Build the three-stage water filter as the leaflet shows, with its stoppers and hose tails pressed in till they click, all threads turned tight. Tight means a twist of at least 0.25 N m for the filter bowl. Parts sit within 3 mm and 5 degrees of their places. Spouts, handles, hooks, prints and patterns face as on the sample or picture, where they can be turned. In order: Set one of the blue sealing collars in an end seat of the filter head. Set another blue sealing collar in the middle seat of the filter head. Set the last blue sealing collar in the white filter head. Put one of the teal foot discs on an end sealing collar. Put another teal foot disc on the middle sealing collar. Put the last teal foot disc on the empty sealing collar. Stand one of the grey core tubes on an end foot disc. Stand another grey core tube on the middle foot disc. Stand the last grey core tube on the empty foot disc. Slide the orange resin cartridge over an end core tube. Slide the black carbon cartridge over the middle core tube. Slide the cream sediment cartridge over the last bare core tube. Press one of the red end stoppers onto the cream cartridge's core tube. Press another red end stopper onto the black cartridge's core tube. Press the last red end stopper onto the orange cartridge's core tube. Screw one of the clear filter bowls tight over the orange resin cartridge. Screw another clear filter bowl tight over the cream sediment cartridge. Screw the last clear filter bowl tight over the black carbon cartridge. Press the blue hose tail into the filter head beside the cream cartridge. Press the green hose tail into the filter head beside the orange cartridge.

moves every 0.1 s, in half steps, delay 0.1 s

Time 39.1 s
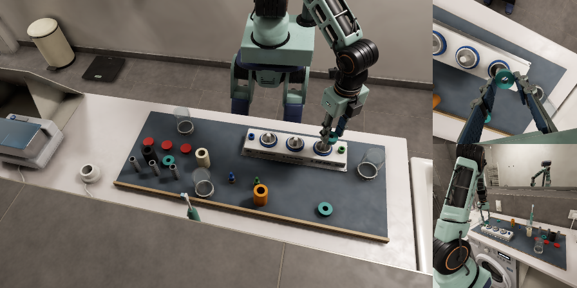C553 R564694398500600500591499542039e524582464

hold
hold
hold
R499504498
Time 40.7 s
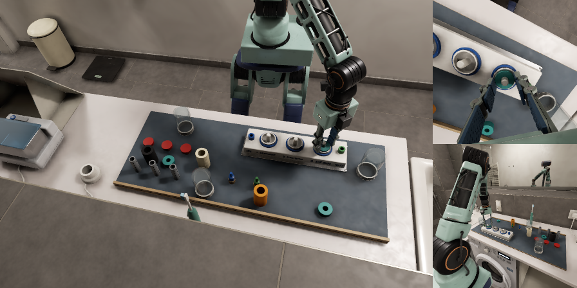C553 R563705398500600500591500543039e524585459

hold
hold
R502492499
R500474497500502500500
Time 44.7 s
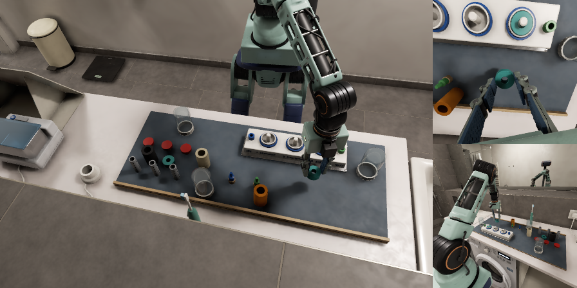C553 R549698378500600499599500511039e521591453

R474468592
R475474590
R475482586
R480498565
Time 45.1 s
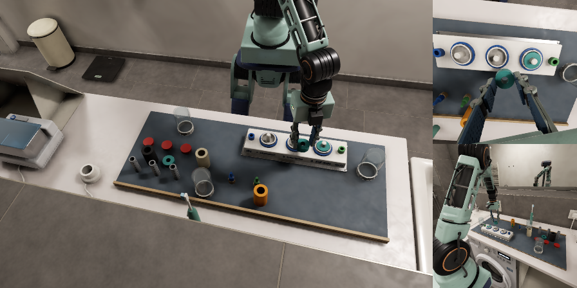C553 R544693395500600499600500510039e520580466

R489512540
R496512515
hold
R500500500
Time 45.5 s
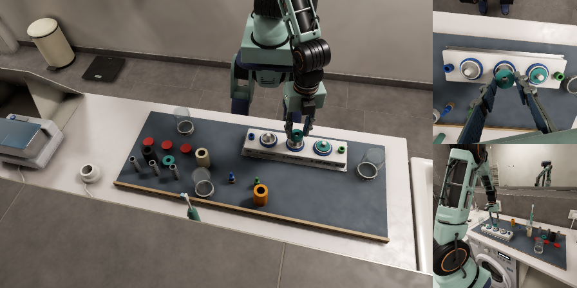C553 R542694403500600500600500510039e519576473

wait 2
R501504502
R501508502
R500512500
R499516498
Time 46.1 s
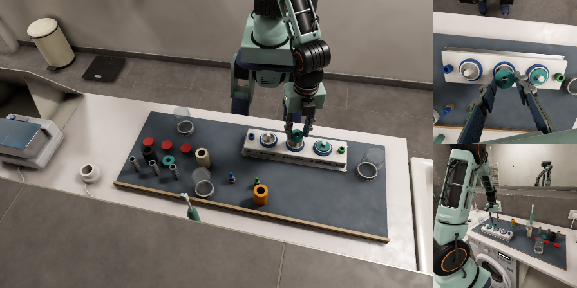C553 R542696403500600500600500510039e519577472

R500526500
R500536500
R500538500
R500530500e490512482
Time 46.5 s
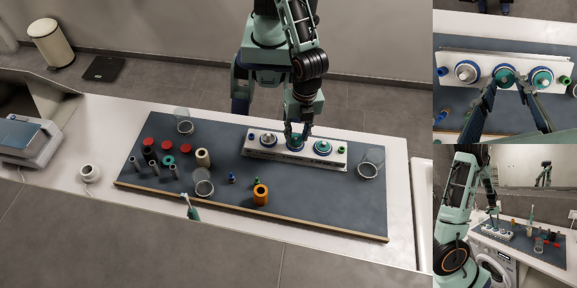C553 R542703403500600500600500510039e519579469

R500516500
hold
hold
R500504500500502500511
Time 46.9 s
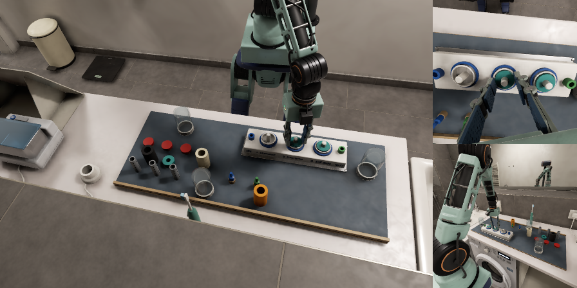C553 R542705403500600500600500510039e518580467

hold
hold
R500502500
R498490501
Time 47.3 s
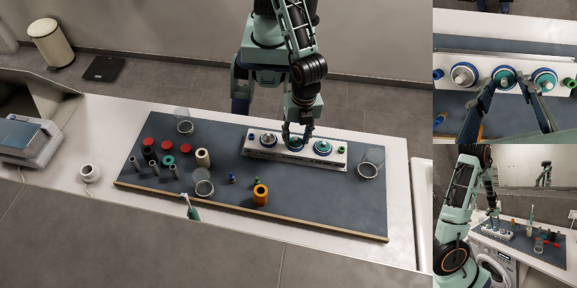C553 R542705403500600500600500509049e518580467

R496470501500504500500
R474454498500514500500
R443448496500524500500
R416456495500530500500
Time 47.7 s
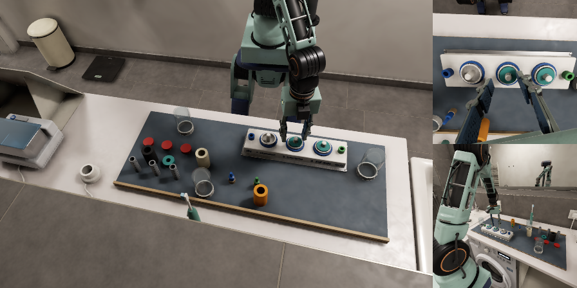C553 R538698403500600500600500502050e518578471

R405472493502534499500
R402486493502538499500
R405494493500538500500
R411496494498538501500
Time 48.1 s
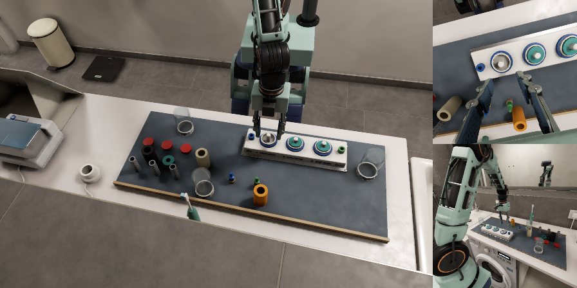C553 R515692401501600500596500472050e513576476

R416496495500538500500
R416496495500538500500
R416498495501536502500
R419498496501536502500
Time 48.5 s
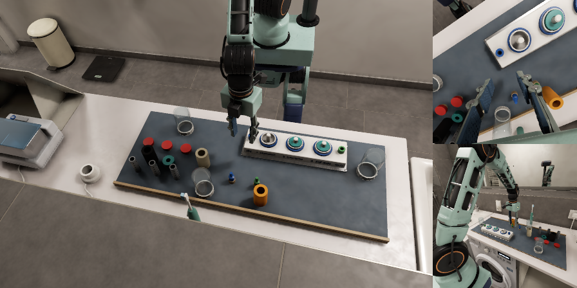C553 R498691401501600500586499448050e509577476

R421496495498538501500
R421496495498538501500
R421496495500538500500e470516492
R418498494500538500500
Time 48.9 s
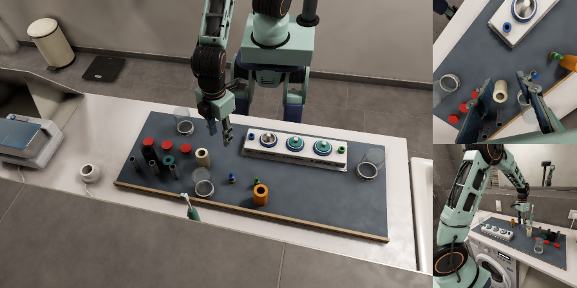C553 R481690400500600500567500426050e504579474

R418498494500536500500
R418496494500536503500
R413498495500538503500
R411504494500538500500
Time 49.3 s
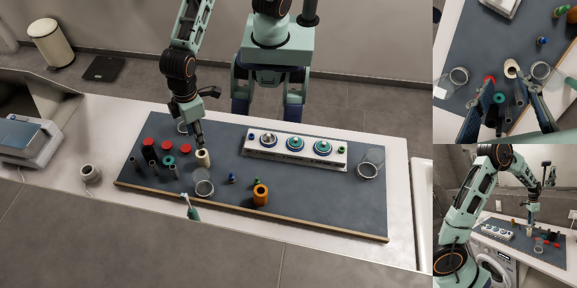C553 R460690398500600500540500408050e496585470

R406514495500536500500
R413534495500536500500
R425560494498534501500
R448568495498528501500
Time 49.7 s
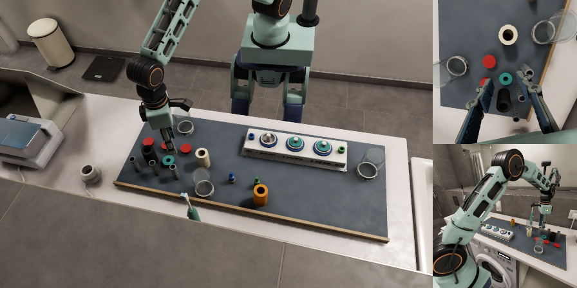C553 R443695397501600500516500401050e489592466

R474560498500520503500
R493538500500512503500
R500516500
hold
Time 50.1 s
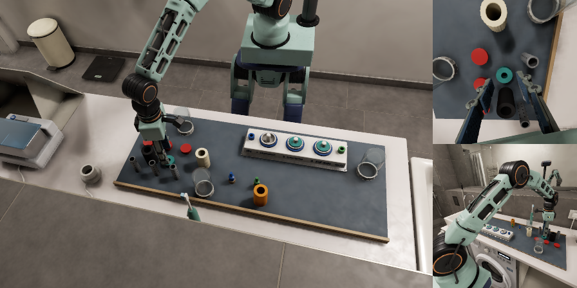C553 R438706397500600500503500400050e485600461

hold
hold
R500500500500494500500
R500500500500486500500
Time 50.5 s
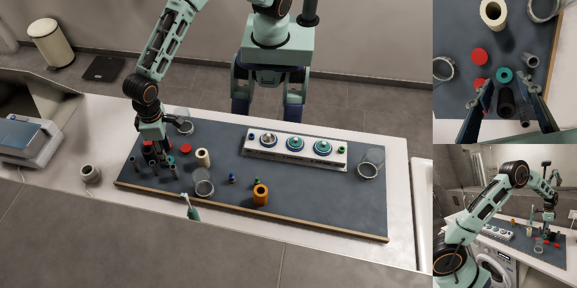C553 R438706397500600500505500400050e485600462

R500500500500482500500
R500500500500478500500
R500500500500476500500
R500500500500474500500
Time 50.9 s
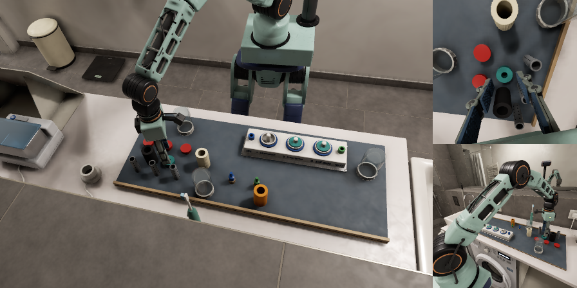C553 R438706397500600500519500402050e484600462

R500502500500474500500
R500502500500476500500e489502508
R500500500500476500500
R498500501500476500500
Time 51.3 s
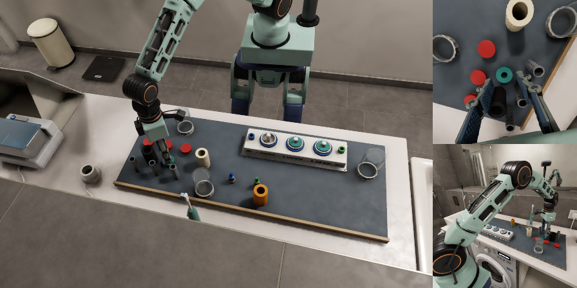C553 R438707397500600500537500407050e482600463

R500502500500476500500
R500506500500476500500
R498518501500476500500
R498528501500476500500
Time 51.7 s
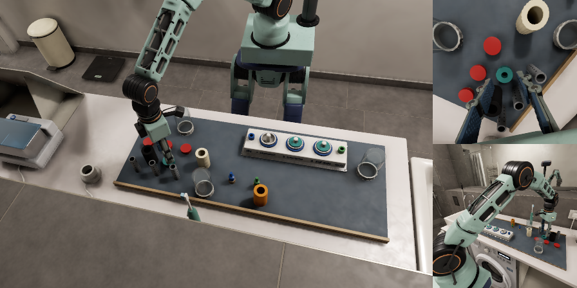C553 R437708397500600500556500417050e480601464

R501534502500482500500
R501534502500490500485
R500524500
R500512500
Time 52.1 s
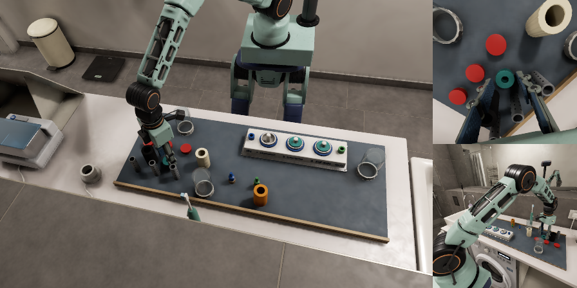C553 R437715397500600500563500423045e479603463

hold
hold
R500502500500500500494
hold
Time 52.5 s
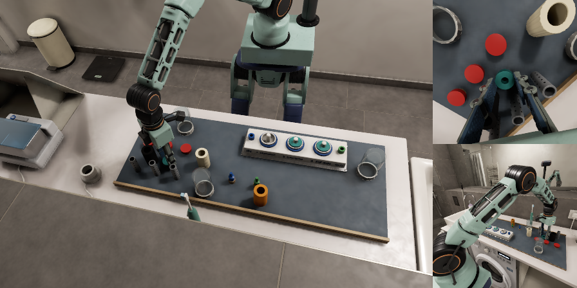C553 R437715397500600500563500423039e478604463

hold
R500482500
R503460500
R514432502
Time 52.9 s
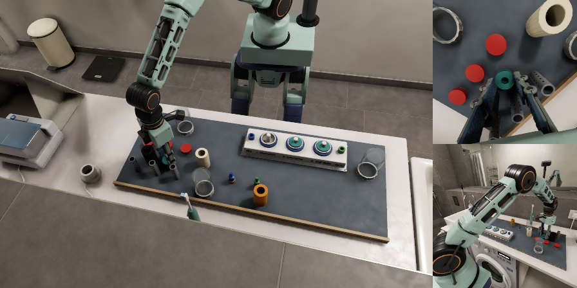C553 R437712397500600500563500423039e479603463

R531418505
R555424508
R577438509
R593462511
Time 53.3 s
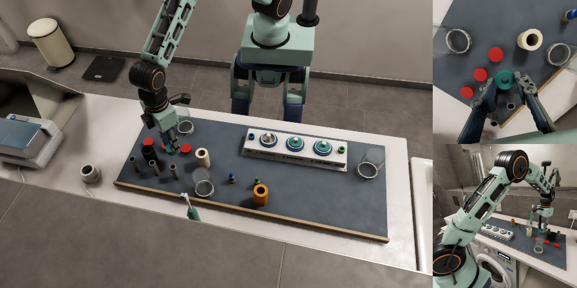C553 R449695399500600499563500423039e488590470

R598480512
R601492512e542464522
R602496514
R601498515
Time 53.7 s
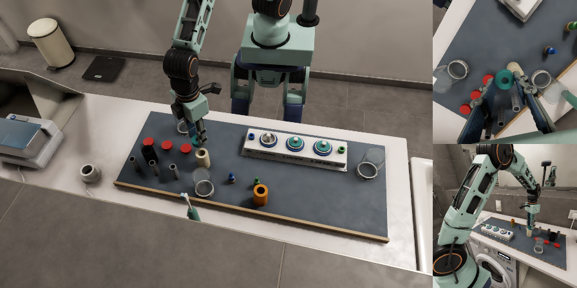C553 R471692402499600500563500423039e499581474

R604498513
R604498513
R602498514
R602498514
